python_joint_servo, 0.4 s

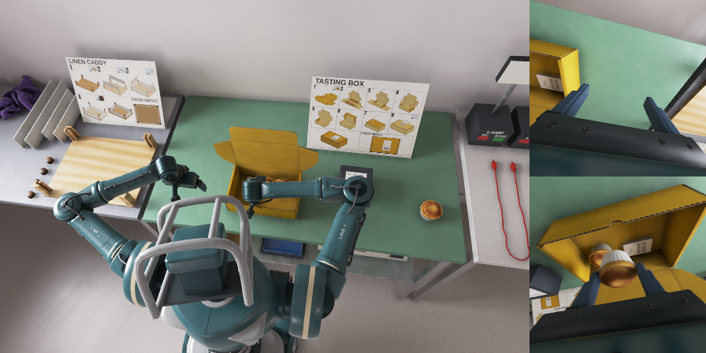R joints 95 19 -94 117 -117 90 -82, 435 -13 135, 50 0 -86, 0 100 0, 63. L joints 100 67 -93 127 87 -86 60, 398 258 147, 21 -1 -98, 0 100 0, 97. Torso joints 355. Base. Camera -115 -219 1220, 48 17 -86, 18 -98 -9
right.servo_j([1.664, 0.335, -1.642, 2.039, -2.035, 1.569, -1.426])
right.gripper.move(0.063)
left.servo_j([1.746, 1.176, -1.622, 2.218, 1.510, -1.507, 1.041])
left.gripper.move(0.097)
torso.move(0.355)
base.move(0.000, 0.000, 0.000)

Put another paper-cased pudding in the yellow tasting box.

right.servo_j([1.588, 0.329, -1.723, 2.031, -2.146, 1.519, -1.389])
right.gripper.move(0.062)
left.servo_j([1.746, 1.176, -1.621, 2.219, 1.510, -1.507, 1.042])
